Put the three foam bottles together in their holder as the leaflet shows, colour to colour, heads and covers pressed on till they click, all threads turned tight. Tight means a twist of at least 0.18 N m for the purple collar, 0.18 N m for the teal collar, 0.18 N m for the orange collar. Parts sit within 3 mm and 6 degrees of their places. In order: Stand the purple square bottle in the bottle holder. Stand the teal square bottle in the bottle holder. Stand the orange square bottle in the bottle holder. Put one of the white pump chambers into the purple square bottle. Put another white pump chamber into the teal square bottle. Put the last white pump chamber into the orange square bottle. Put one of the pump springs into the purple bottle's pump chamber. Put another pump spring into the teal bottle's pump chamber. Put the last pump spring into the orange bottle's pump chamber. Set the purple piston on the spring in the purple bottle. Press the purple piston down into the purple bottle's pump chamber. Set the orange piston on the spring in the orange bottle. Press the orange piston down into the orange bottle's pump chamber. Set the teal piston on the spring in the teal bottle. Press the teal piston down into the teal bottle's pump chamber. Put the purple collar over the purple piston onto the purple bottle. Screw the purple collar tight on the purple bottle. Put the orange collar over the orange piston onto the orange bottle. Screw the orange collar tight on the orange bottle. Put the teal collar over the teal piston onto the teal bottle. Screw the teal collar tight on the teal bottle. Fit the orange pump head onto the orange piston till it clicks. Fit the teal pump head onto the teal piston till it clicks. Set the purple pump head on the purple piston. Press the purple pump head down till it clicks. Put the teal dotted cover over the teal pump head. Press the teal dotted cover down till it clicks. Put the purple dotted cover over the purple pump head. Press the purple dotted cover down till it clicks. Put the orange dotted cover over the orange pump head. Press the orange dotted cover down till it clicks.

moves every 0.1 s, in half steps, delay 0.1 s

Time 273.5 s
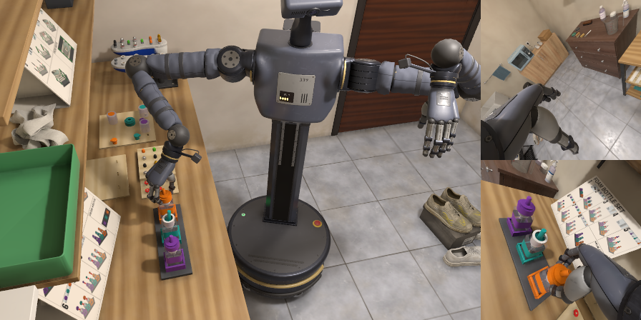C543 R437767492501600500429500429039t516519624i524573625m506572625r490543555l478542551e412693576 L624679466500600500515500599096t515512623i521394624m504394625r487393622l472396602e682677528

R500498500500526503500
hold
R498500499500502500500
hold
hold
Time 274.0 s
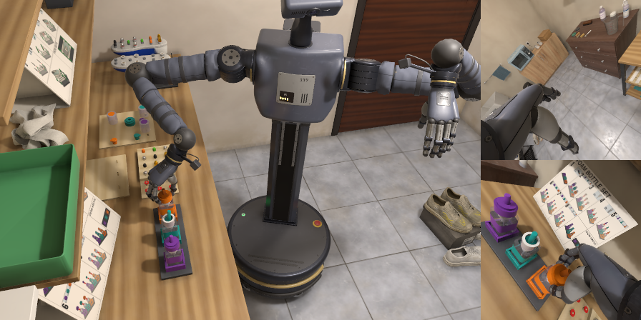C543 R437767492500600500417500444039t515519624i524572625m506572625r490543555l478542551e412696570 L624678466500600500515500599096t515512623i521394624m504394625r487393622l472396602e682677528

hold
R499500502500530500500
R499500502500556500500
R501498498500542503500
hold
hold
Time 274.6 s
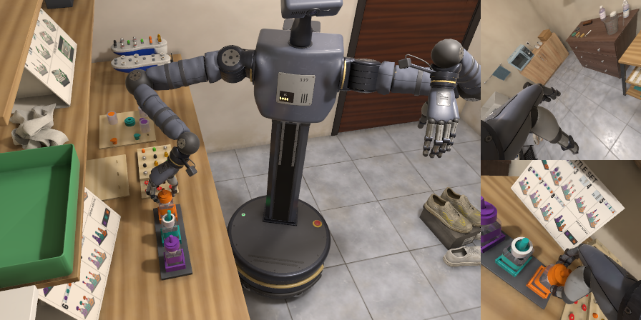C543 R437767492500600500406500467039t513519624i524572625m506572626r490543555l478542551e413700563 L624679466500600500515500599096t515512623i521394624m504394625r487393622l472396602e682677528

R499500502
hold
R497500500500506500500
R497500500500532500500
R499500502500556500500
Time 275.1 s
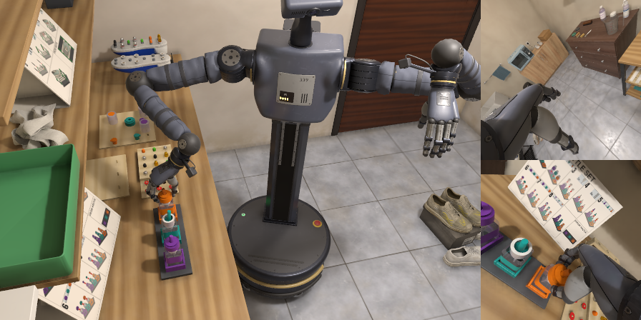C543 R437767492500600500405500469039t513519624i524572625m506573626r490543555l478542551e413701563 L624679466500600500515500599096t515512623i521394624m504394625r487393622l472396602e682677528

R500500500500542500500t509542484i497479494e511512462
hold
Rt514542484m499477491
hold
hold
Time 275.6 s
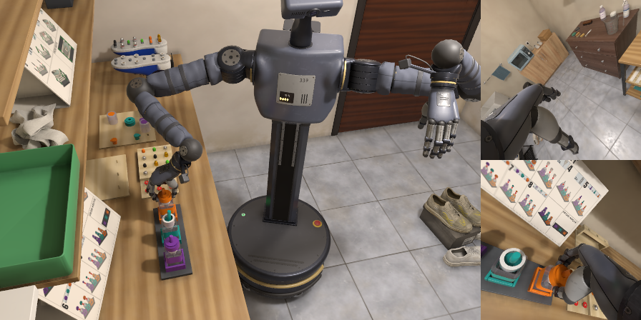C543 R437767492500600500400500495038t509519624i524571625m507573626r490543555l478542551e415703556 L624679466500600500515500599096t515512623i521394624m504394625r487393622l472396602e682677528

R499500502500526500500t514543484
R499500502500548500500
R500500500502536501500
Rt515543483m497476491
hold
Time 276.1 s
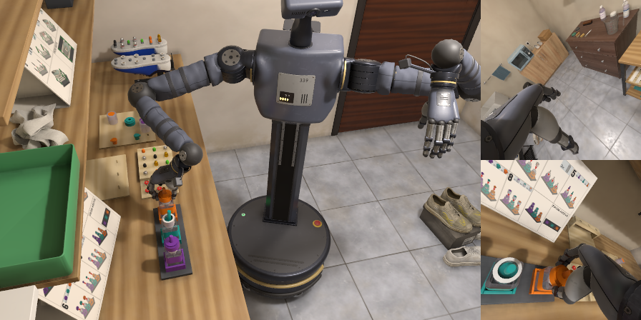C543 R437767492500600500401500516038t509519624i524569625m508574626r490543555l478542551e417706552 L624679466500600500515500599096t515512623i521394624m504394625r487393622l472396602e682677528

Rt518543483
Rt514534489i497486496m499481493
Rt505512498i499495499m500494498
Rt498499500i500501500m501501500
Rt499498500i500502500m501502500
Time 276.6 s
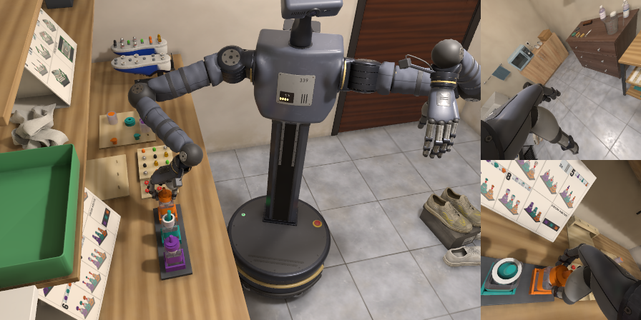C543 R437767492500600501401500516038t511518624i525570625m506574626r490543555l478542551e417706552 L624679466500600500515500599096t515512623i521394624m504394625r487393622l472396602e682677528

Rt500497500i500503500m501503500
Rt501497500i500504500m500504500
Rt503491499i499512500m500510499r500498504l501498503
Rt504494500m499506499r500499503l500499503
Rt504497500i499507500r500498507l500499504
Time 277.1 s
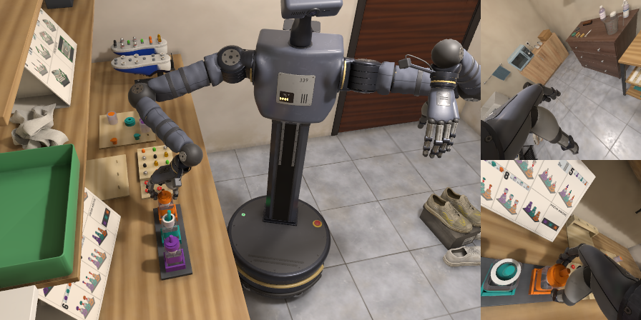C543 R437767492500600501402500517055t511511624i524579625m507582626r490542557l478541552e417706552 L624679466500600500515500599096t515512623i521394624m504394625r487393622l472396602e682677528

Rt503501501r500499504l500499503
R500496500l501498504
R500482500r500500502
R499466502l501499503
R495460512498502499500r500500502
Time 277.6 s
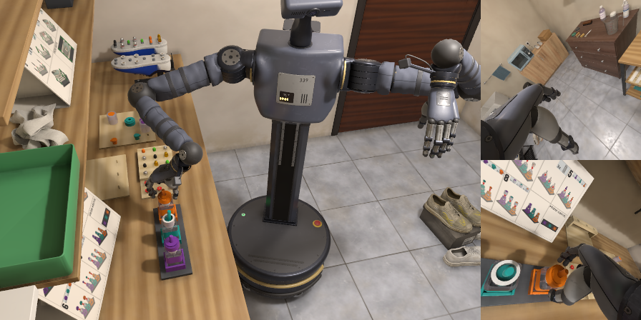C543 R437764492500600501402500517058t514510625i524583625m506584625r490540563l478539557e417705552 L624679466500600500515500599096t515512623i521394624m504394625r487393622l472396602e682677528

R491460526500502497500r500500502
R482462553502502494500m500499500r500500502l500500501
R472464578502504491500
R466468591500506490500
R464472597500506490500
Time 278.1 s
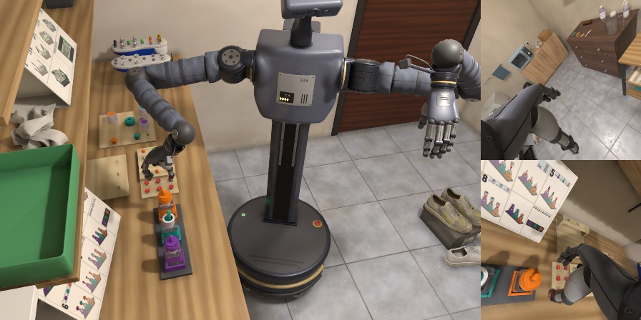C543 R432754506505600501402505520058t514510625i524583625m506583625r490540566l478539559e413697564 L624679466500600500515500599096t515512623i521394624m504394625r487393622l472396602e682677528

R461478597502506488500
R459482596502506488500
R457488596502506488500
R454494597502506488500e542432612
R449500596500508490500e550442606
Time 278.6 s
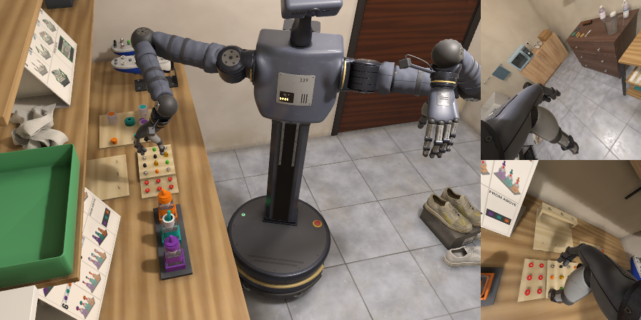C543 R422749533516599501405515526058t514510625i524583625m506583625r490540566l478539559e415677597 L624679466500600500515500599096t515512623i521394624m504394625r487393622l472396602e682677528

R446506593500508490500
R445514592500506490500
R445518589499506492500
R443522588499508494500
R445526589500510497500e539484540
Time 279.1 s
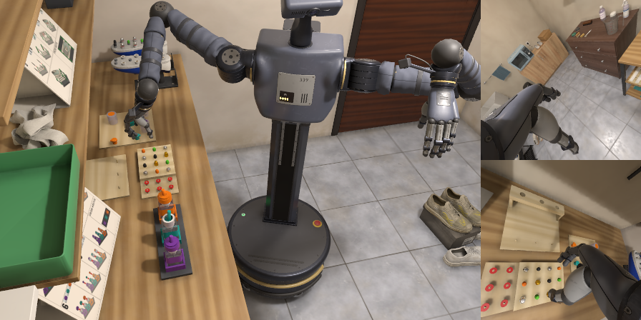C543 R408752558525597499408524532058t514510625i524583625m506583625r490540566l478539559e430663620 L624679466500600500515500599096t515512623i521394624m504394625r487393622l472396602e682677528

R447528589500510497500e533492535
R447530589500510500500
R450530589500512503500
R455530590501512506500
R456528591501512508500
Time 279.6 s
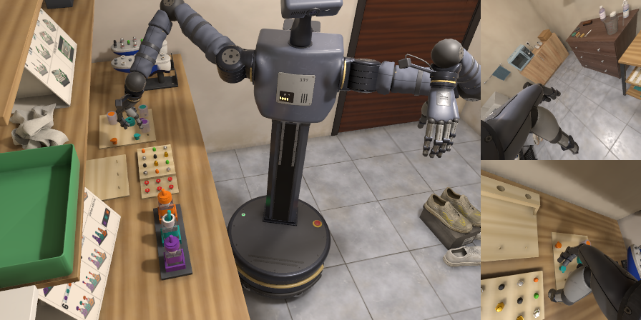C543 R394760583525597496412525541058t514510625i524583625m506583625r490540566l478539559e439659629 L624678466500600500515500599096t515512623i521394624m504394625r487393622l472396602e682677528

R459528593502514510500e519512524
R464528594503514513500
R465528596504514517500
R468530595507516516500
R470532592507518516500e497508500
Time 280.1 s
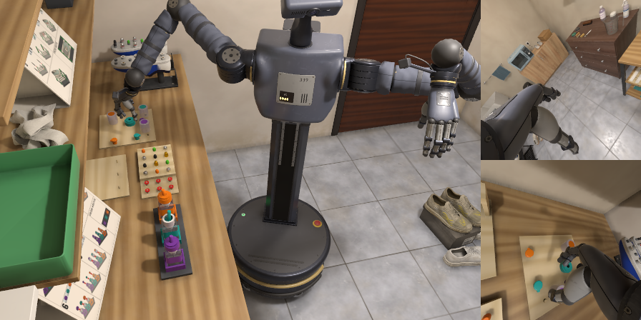C543 R383769609513599496416514553058t514510625i524583625m506583625r490540566l478539559e444662635 L624678466500600500515500599096t515512623i521394624m504394625r487393622l472396602e682677528

R473536586504516517500e494516501
R476538579506514515500
R485538555505510512500
R493534531505506507500
R498520512
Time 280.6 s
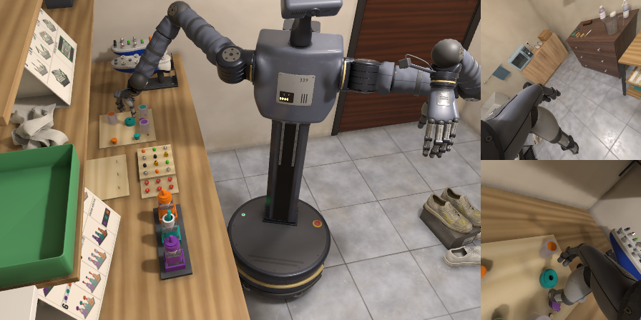C543 R377779629501600499422501563058t514510625i524583625m506583625r490541566l478539559e444669637 L624678466500600500515500599096t515512623i521394624m504394625r487393622l472396602e682677528

hold
hold
hold
R500510497
R499522492
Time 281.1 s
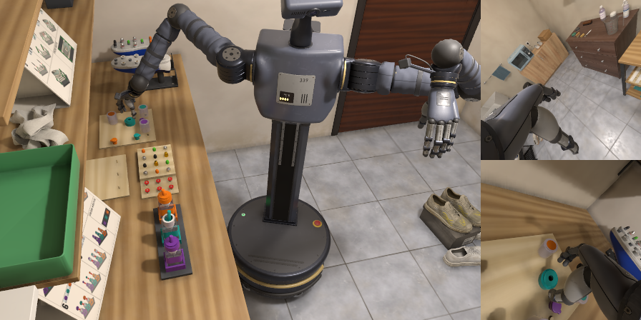C543 R376781630500600500423500564058t514510625i524583625m506583625r490541566l478539559e443671637 L624679466500600500515500599096t515512623i521394624m504394625r487393622l472396602e682677528

R501530493
R500534497
R500532500
R500524500
R500512500
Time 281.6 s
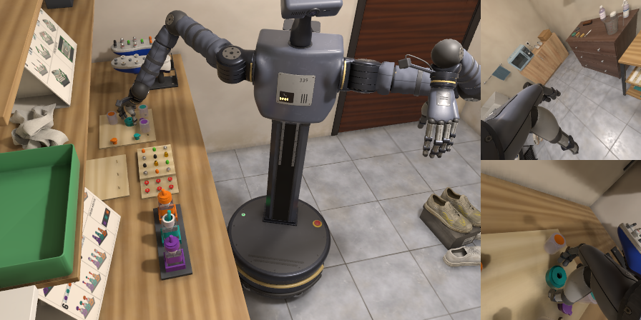C543 R376789629500600500423500564058t514510625i524583625m506583625r490541566l478539559e441678636 L624679466500600500515500599096t515512623i521394624m504394625r487393622l472396602e682677528

hold
hold
Rt501504500i500495500m500496500
Rm500495500
Rt500504500i500495500
Rt500504500i500495500m500495500
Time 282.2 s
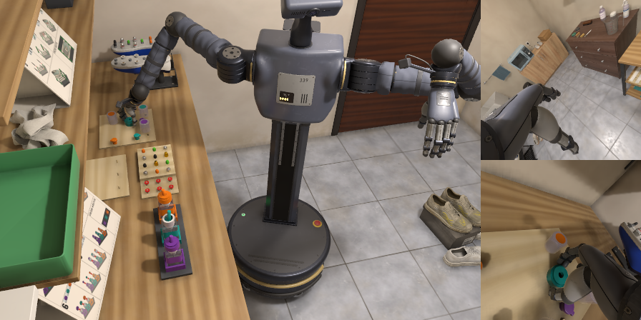C543 R376790629500600500423500564052t515513625i524580625m506580625r490541566l478539559e440679636 L624679466500600500515500599096t515512623i521394624m504394625r487393622l472396602e682677528

Rt500504500i500495500m500495500
Rt500504500i500495500m500495500
Rt500504500i500495500m500495500
Rt500499500i500495500m500501500
Rt500505499i500499500m500498499
Rt501515497i499496499m500495498r500500498l501501498
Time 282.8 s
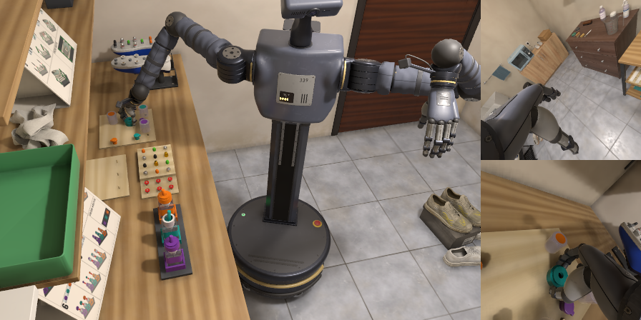C543 R376790629500600500423500564042t515516625i524572625m506574625r490541566l478539559e440679636 L624679466500600500515500599096t515512623i521394624m504394625r487393622l472396602e682677528

Rt502524495i499492498m500490497r500500497
Rt502523495i499489498m500489497l501501497
R502498501t502523495i499488498m500487497r500500497
R500486500i498488497r500500497l501500498
R501468496l500500498
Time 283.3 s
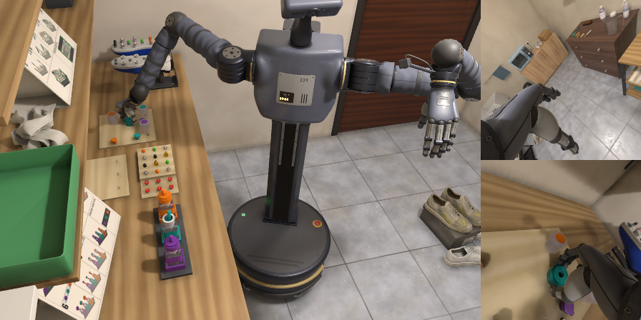C543 R376790629500600500423500564039t515519624i524572625m506573625r490541563l479540556e440679636 L624679466500600500515500599096t515512623i521394624m504394625r487393622l472396602e682677528

R505452481500494500500r500500497l500500498
R509444461500486497500
R514448433501476496500r500501497l500501498
R519458414501468493500
R519470404502466491500
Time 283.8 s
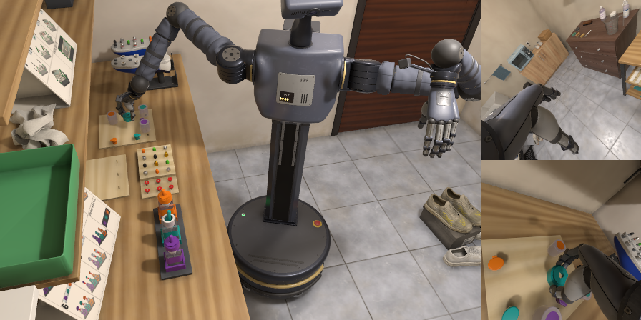C543 R378777620502600501417501555039t515518624i524572625m506573625r490541559l479540554e442669636 L624679466500600500515500599096t515512623i521394624m504394625r487393622l472396602e682677528

R520480400504464493500i499489498r500501498l500501498
R522484401504464493500
R523486403504464493500
R523486403502464494500
R523488403502464494500
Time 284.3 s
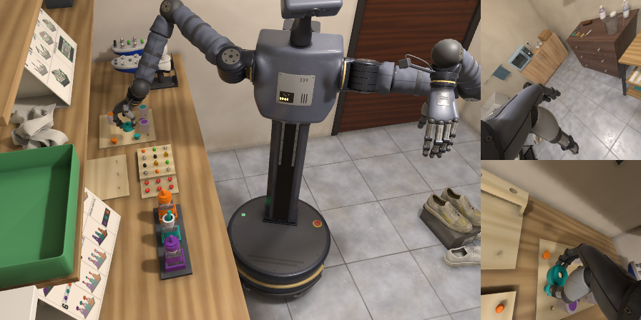C543 R384771593508600506403506525039t515518624i524572625m506573625r490542556l478542551e437662629 L624679466500600500515500599096t515512623i521394624m504394625r487393622l472396602e682677528

R525488404504464495500
R525486404504464495500e475506471
R525484407504464495500e474510468
R527484408504464495500e474510468
R530482410505464497500e476510470
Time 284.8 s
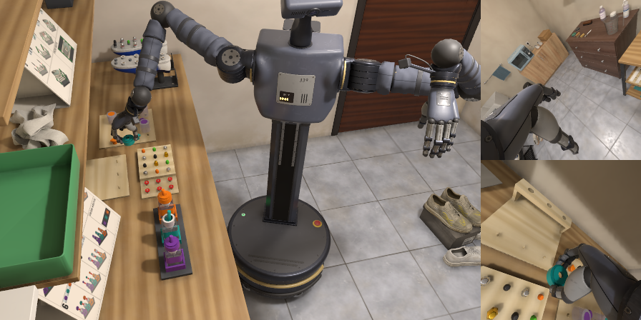C543 R391767567509599513401511491039t515518624i524572625m506573625r490542556l478542551e430663620 L624678466500600500515500599096t515512623i521394624m504394625r487393622l472396602e682677528

R529478412505464497500e477512471
R530472413504464498500
R533466419503464500500
R534458424503464500500
R536452428501464498500
